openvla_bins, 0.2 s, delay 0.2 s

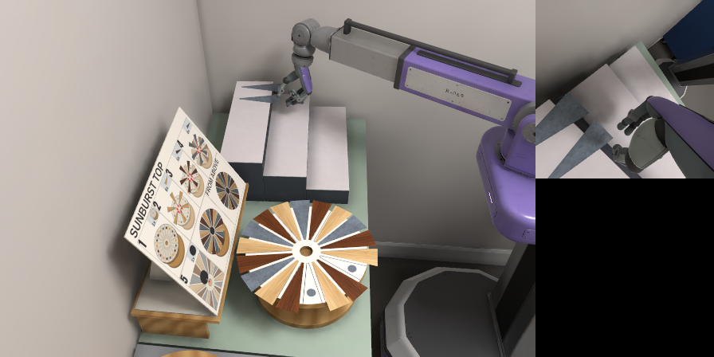R 55 -256 1596, -68 60 42, 73 50 47, 24, tips 15 28 122, 24 67 123, 6 67 123, -9 31 79, -18 32 70. Base. Camera 1109, -4 -72 -69

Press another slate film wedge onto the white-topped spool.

129 128 131 128 128 128 65 128 128 128 128 128 128 128 128 128 128 128 128 128 128 128 128 128 128
